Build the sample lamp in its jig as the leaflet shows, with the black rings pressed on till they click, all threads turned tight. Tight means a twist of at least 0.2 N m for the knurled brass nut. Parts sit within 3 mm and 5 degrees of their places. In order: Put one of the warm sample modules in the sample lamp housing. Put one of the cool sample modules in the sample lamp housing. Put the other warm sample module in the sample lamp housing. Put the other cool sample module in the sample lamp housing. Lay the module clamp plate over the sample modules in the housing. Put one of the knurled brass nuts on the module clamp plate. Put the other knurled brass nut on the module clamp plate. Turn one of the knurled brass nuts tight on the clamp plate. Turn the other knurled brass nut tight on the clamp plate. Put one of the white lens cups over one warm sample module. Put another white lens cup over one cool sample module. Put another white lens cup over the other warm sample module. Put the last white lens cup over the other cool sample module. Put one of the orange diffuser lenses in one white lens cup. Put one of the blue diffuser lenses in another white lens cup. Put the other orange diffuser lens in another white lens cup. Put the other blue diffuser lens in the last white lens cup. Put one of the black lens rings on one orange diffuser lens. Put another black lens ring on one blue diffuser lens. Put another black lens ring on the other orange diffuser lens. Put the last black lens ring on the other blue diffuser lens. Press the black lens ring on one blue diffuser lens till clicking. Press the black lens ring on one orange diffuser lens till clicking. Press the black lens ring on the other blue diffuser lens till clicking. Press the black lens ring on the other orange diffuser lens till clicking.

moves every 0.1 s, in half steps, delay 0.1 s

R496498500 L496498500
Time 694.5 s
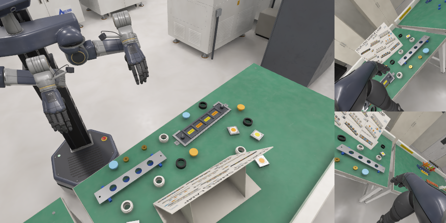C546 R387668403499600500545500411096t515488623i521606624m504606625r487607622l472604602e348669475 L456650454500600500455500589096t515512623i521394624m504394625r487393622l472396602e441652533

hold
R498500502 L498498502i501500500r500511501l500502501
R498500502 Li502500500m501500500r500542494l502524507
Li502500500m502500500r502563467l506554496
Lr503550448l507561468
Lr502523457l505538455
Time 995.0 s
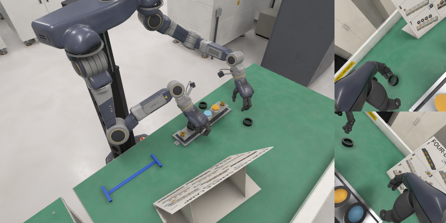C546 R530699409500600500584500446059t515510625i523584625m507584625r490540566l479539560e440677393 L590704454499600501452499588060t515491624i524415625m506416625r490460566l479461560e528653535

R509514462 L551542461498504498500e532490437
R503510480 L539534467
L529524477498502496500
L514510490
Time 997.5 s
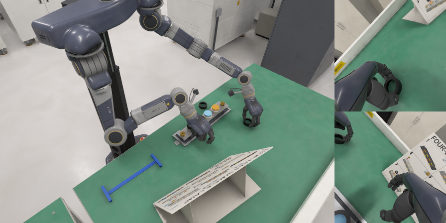C546 R532702404500600500584500446059t515510625i523584625m507584625r490540566l479539560e439677393 L601723446500600500455500589041t515480624i524424625m506424625r490460564l479461557e533654518

Lt503467489i498519495m499518494r500500497l501500497
Li498519496r500500497
Lr500500497l500500498
L498494500r500500497l500500498
L498476500
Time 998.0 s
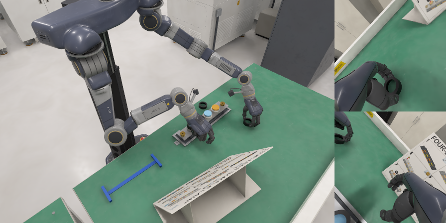C546 R532702404500600500584500446059t515510625i523584625m507584625r490540566l479539560e439677393 L601723446500600500455500589040t515480624i524425625m505425625r490460560l479460554e533654518

L496456502r500499498l500499498
L488438504e509482528
L476428509e505482540
L452430517r500499499l500499499e489494554
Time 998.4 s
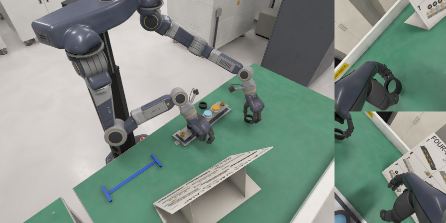C546 R532702404500600500584500446059t515510625i523584625m507584625r490540566l479539560e439677393 L599712446500600500455500589040t515480624i524425625m505425625r490460558l479460552e533651525

L431440528e474508563
L417456534e462518563
L409470537r499499499l500499499e452522559
L405484537e443526554
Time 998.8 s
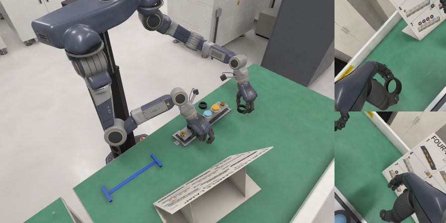C546 R532702404500600500584500446059t515510625i523584625m507584625r490540566l479539560e439677393 L584701453501600500454501589040t515480624i524425625m505425625r490459557l478459552e524655540

L407494537e439530546
L413502534m501517495r500499499e437528538
L425506528
L443514522
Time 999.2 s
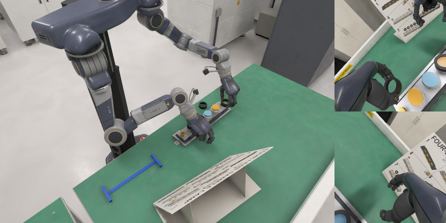C546 R532701404500600500584500446059t515510625i523584625m507584625r490540566l479539560e439677393 L565699461501600500454501589040t515480624i524425625m506425625r490458556l478458551e510661549

L458518515
L478510507
hold
hold
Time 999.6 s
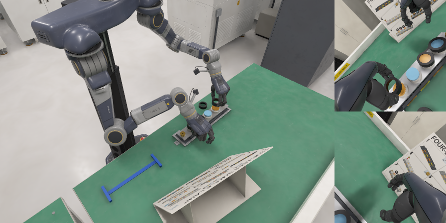C546 R532702404500600500584500446059t515510625i523584625m507584625r490540566l479539560e439677393 L558702463500600500454500589040t515480624i524425625m507425625r490457556l478458551e504663550

hold
L498508500
L498516498500500498500
L498520498
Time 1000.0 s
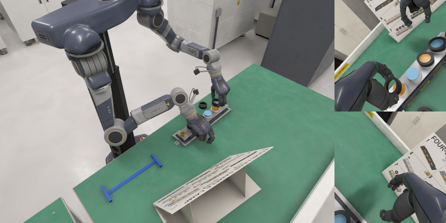C546 R532702404500600500584500446059t515510625i523584625m507584625r490540566l479539560e439677393 L558703463500600500455500589040t515480624i524425625m507425625r490457556l478458551e504664550

L498522500
L498520502
L498518500
L498514500
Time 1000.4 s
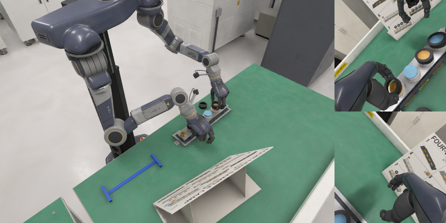C546 R532702404500600500584500446059t515510625i523584625m507584625r490540566l479539560e439677393 L558708463501600500454500589040t515480624i524425625m507425625r490457556l478458551e502665549

L496508500
hold
L498500500
hold
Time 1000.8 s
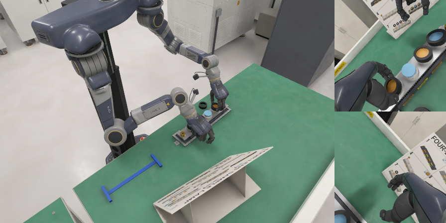C546 R532702404500600500584500446059t515510625i523584625m507584625r490540566l479539560e439677393 L558710463501600500455500589040t515480624i524425625m507425625r490457556l478458551e501666549

hold
L496502500
L496506500
L496508502
L498508502
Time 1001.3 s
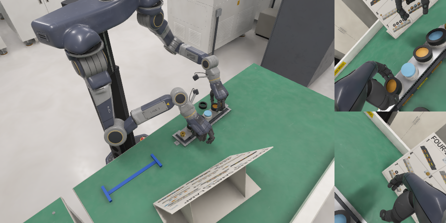C546 R532702404500600500584500446059t515510625i523584625m507584625r490540566l479539560e439677393 L558711463501600500455501589040t515480624i524425625m507425625r490457556l478458551e501666549

L498506500500500500500
L498506500
hold
hold
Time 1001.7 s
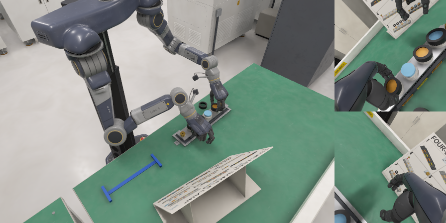C546 R532702404500600500584500446059t515510625i523584625m507584625r490540566l479539560e439677393 L558711463501600499455502589040t515481624i524425625m507425625r490457556l478458551e500666549

L498500500500500500500
hold
R498498500 L498500500
L498500500
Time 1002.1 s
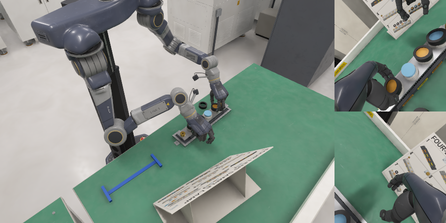C546 R532702404500600500584500446059t515510625i523584625m507584625r490540566l479539560e439677393 L558711463502600499454502589040t515481624i524425625m507425625r490457556l478458551e500666549

L498498500500500500500
hold
hold
hold
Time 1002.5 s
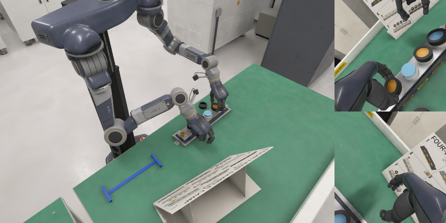C546 R532702404500600500584500446059t515510625i523584625m507584625r490540566l479539560e439677393 L558711463501600499454502589040t515481624i524425625m507425625r490457556l478458551e500666549

Lt502475494i498513498m500512497
Lt500493499i499504499m500504499
L498500500t500501500i500499500m500499500
Lt500502500i500498500m500498500
Lt500503500i500497500m500497500
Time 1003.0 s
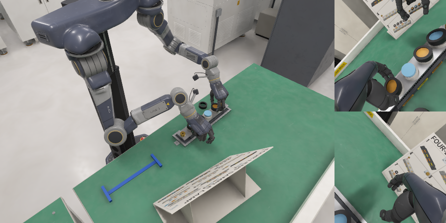C546 R532702404500600500584500446059t515510625i523584625m507584625r490540566l479539560e439677393 L558711463502600499454502589044t515483624i524424625m507424625r490457556l478458551e500666549

Lt500504500i500496500m500496500r500500501
Lt500506500i500494500m500494500r500503503l500501501
Lt500504500i500497500m500497500r500502506l500502503
Lr500501504l501502506
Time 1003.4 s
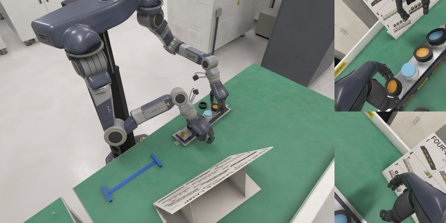C546 R532702404500600500584500446059t515510625i523584625m507584625r490540566l479539560e439677393 L558711463501600499454502589054t515488624i524418626m507418625r490459558l478458551e500666549

Lr500500506l501501503
L498494500t500501500i499498500m500498500r500499504l501502503
L496482500502500500500l501501503
L496468502502504500500r500500502l500501504
